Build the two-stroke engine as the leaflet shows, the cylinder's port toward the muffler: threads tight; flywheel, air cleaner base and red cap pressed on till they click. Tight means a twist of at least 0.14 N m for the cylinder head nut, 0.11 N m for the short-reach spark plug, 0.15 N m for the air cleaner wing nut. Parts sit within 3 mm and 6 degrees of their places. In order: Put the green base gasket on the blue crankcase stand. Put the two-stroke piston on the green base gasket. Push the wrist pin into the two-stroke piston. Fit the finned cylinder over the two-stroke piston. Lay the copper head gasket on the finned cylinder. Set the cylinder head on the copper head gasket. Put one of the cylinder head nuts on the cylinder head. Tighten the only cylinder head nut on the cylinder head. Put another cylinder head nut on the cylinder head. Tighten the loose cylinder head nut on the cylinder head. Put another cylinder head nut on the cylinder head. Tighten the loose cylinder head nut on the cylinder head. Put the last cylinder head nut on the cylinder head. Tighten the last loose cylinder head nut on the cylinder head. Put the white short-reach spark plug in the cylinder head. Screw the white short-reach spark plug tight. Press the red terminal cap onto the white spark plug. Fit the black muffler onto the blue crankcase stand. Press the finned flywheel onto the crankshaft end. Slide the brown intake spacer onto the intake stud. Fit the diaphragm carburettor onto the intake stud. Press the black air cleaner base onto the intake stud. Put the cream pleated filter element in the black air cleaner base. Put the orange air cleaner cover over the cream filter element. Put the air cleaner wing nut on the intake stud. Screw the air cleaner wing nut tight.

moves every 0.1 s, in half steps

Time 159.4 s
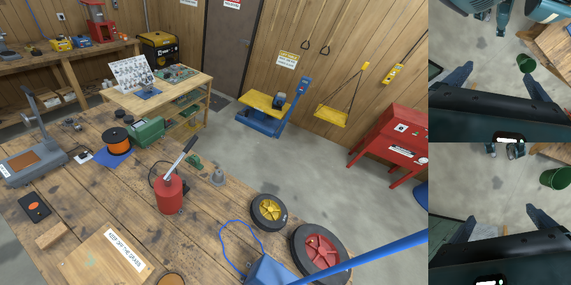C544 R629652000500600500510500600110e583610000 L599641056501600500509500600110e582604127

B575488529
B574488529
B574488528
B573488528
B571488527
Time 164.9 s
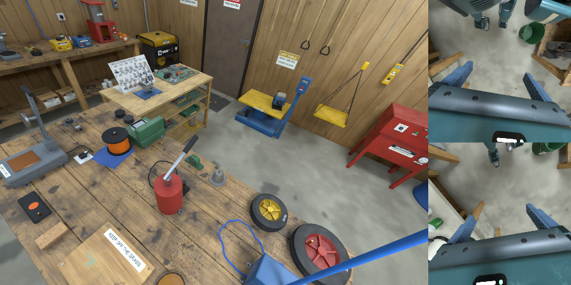C544 R866652117500600500430500572110e881610044 L796641137501600500430500571110e731604170

B571502545
B572502546
B574502546
B575502547
B576502548
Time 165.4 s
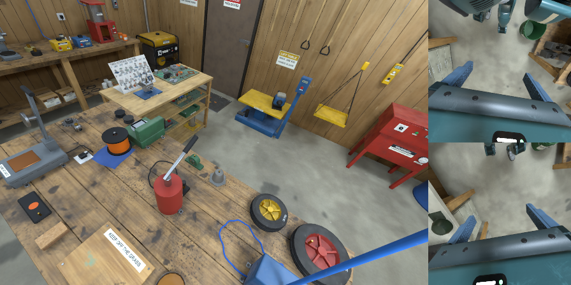C544 R882652161500600500419500559110e910610093 L810641169500600500419500558110e740604190

B576502548
B576502548
B577503549
B578503549
B578502549
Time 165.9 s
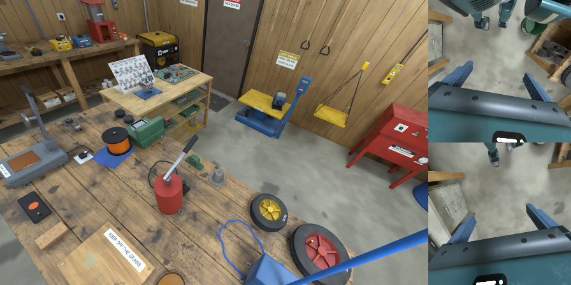C544 R891652210500600500410500543110e931610148 L818641205500600500409500542110e746604213

B577502549
B577502549
B577502548
B576502548
B575503547
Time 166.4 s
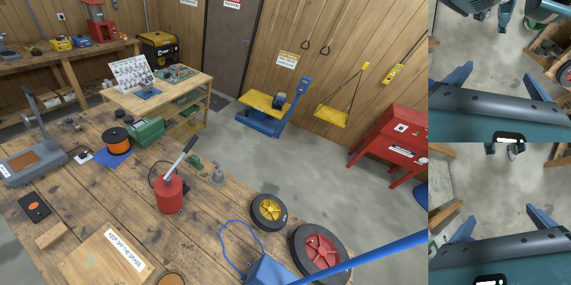C544 R890652261500600500403500526110e941610206 L820641242500600500403500525110e747604237

B575503547
B574502547
B572502546
B571502545
B570502544
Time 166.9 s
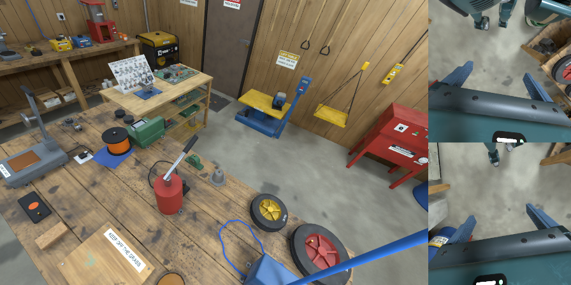C544 R881652307500600500400500509110e940610263 L815641277500600500400500508110e744604259

B568501543
B567501542
B565501541
B563502540
B561502538
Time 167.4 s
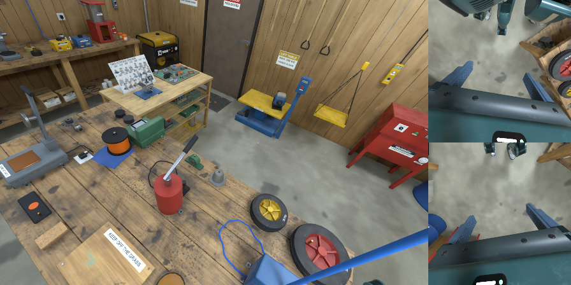C544 R866652348500600500400500493110e932610313 L806641307500600500400500492110e739604279

B558501537
B556501535
B554501534
B551501532
B548500531
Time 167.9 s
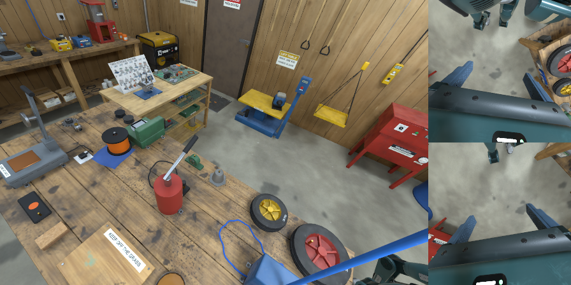C544 R849652379500600500402500480110e918610353 L794641331500600500402500479110e732604294

B546500529
B543500527
B540500525
B537500524
B535501522
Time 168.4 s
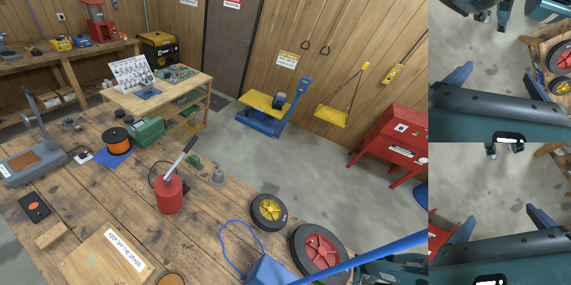C544 R833652402500600500405500470110e905610383 L784641348500600500405500470110e725604305

B531501519
B528500517
B524499516
B521500514
B518500511
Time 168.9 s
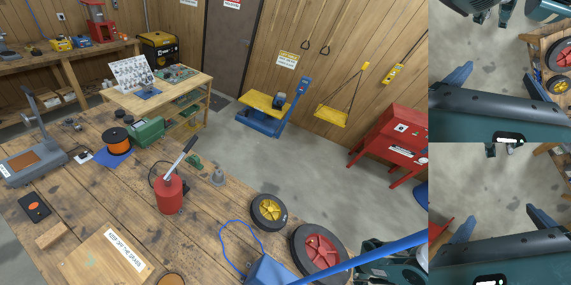C544 R822652415500600500407500464110e895610401 L776641358500600500407500464110e720604312

B515500509
B511500507
B507500505
B504500502
hold
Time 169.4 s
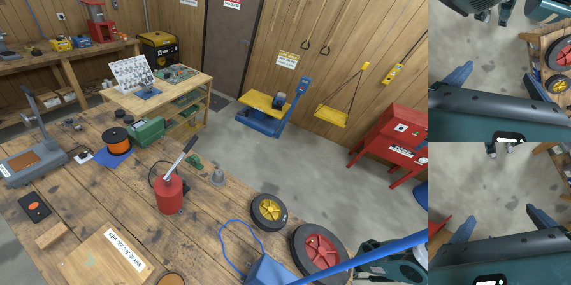C544 R817652420500600500407500462110e891610407 L773641362500600501408500462110e718604314

hold
hold
L471500506
L436500509
L405500514e460540479
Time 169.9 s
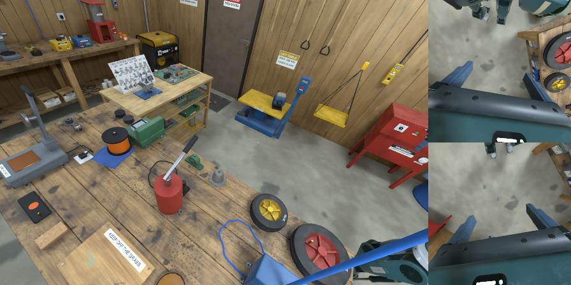C544 R818652420500600500407500462110e891610407 L764641363500600501408500462110e715607313

L389500520e460544475
L380500521e463546478
L376500520e466546481
L374500521e473540485
L374500521e483528486
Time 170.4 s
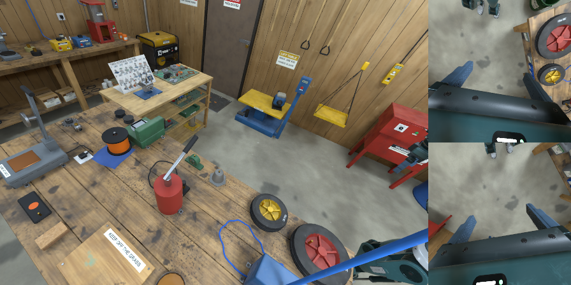C544 R817652420500600500407500462110e891610407 L731641369501600500408501462110e705619308

L383500520e492512485
L397498516e500500487
L421498513501500503500e502496494
L445498510e503498499
L470498507e502498501
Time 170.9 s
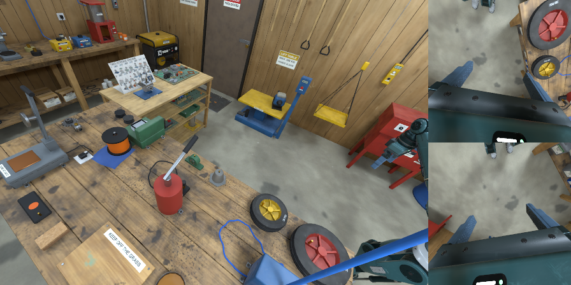C544 R817652420500600500407500462110e891610407 L709641372501600500408501461110e705621306

hold
L500500500
hold
L500500500
B502500501
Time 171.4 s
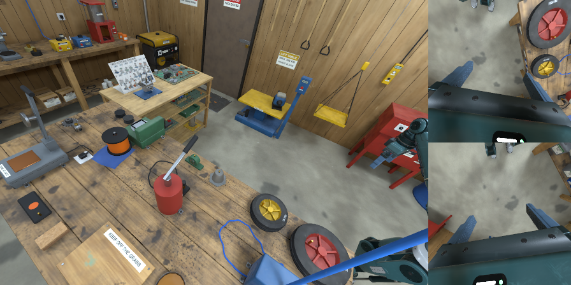C544 R817652420500600500407500462110e891610407 L709641372500600500408500461110e705620306

B505500502
B509500502
B514499503
B518499505
B521499506
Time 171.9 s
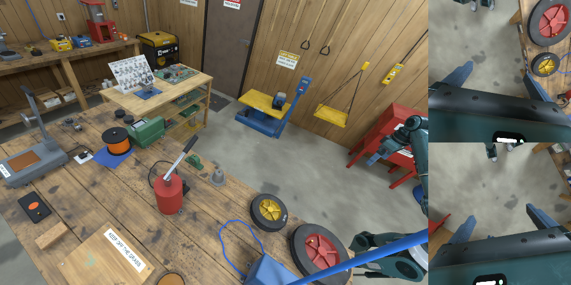C544 R814652426500600500408500461110e888610413 L706641377500600500408500460110e703620310

B524499507
B528499508
B532498509
B535498510
B539498511
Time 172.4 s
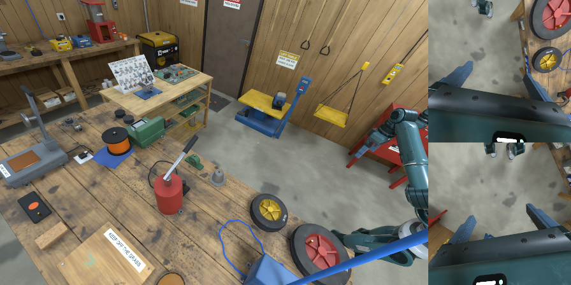C544 R805652441500600500409500458110e879610430 L698641388500600500410500457110e698620320

B542499511
B545498512
B548498514
B552498515
B554498515
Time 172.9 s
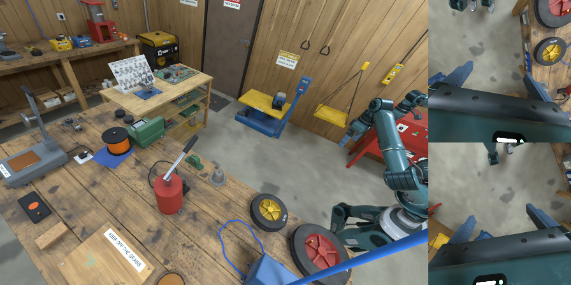C544 R789652464500600500412500453110e865610456 L686641406500600500412500453110e689620337

B557498515
B560498516
B562498517
B564498518
B566498519
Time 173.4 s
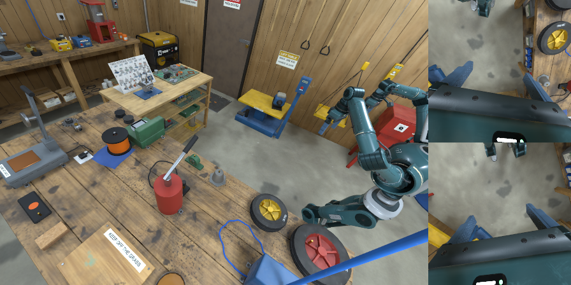C544 R768652492500600500415500448110e844610488 L668641427500600500415500447110e676620359

B568498519
B570497520
B571497520
B573498520
B574498520
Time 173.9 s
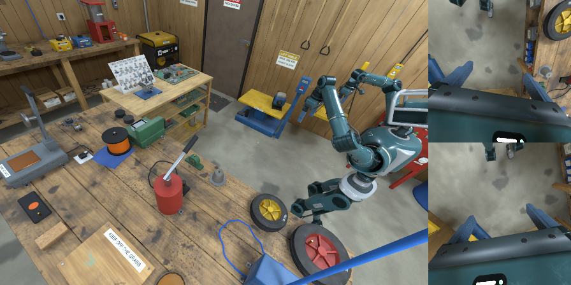C544 R741652523500600500419500442110e818610524 L646641451500600500419500441110e659620383

B575498521
B575497522
B576497522
B577497521
B577498521
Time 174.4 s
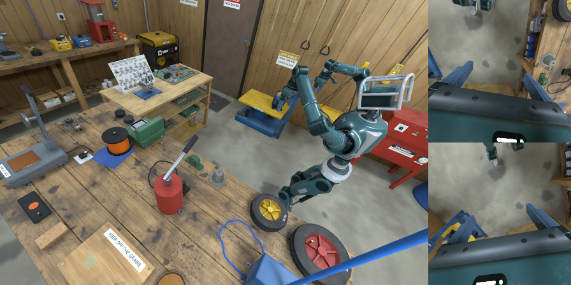C544 R709652553500600500424500435110e786610560 L621641474500600500424500435110e640620407

B577498521
B577498522
B577497522
B576497521
B575497520
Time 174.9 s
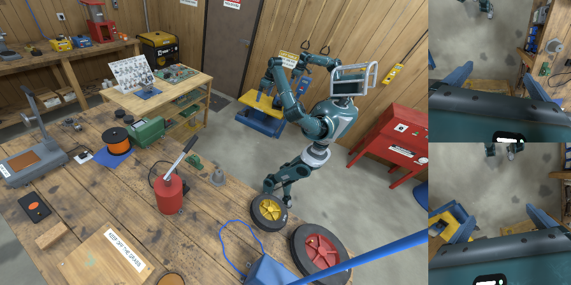C544 R675652581500600500429500429110e751610595 L594641495500600500430500429110e618620430

B574498520
B573498521
B571498520
B570498520
B569498519
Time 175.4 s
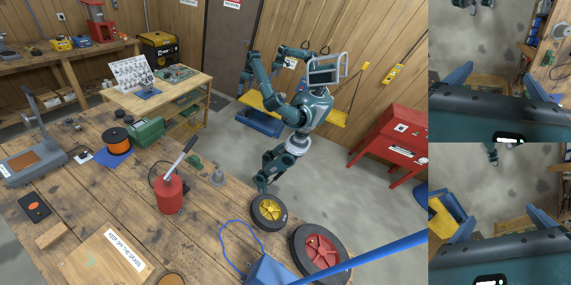C544 R641652605500600500435500424110e716610624 L567641513500600500435500424110e595620450

B567497519
B564497518
B562498517
B560498516
B557498516
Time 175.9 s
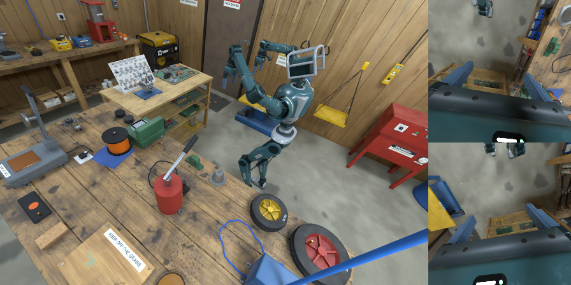C544 R611652623500600500440500420110e683610648 L542641527500600500440500420110e574620466

B554498515
B551498515
B549498514
B546498513
B543498511
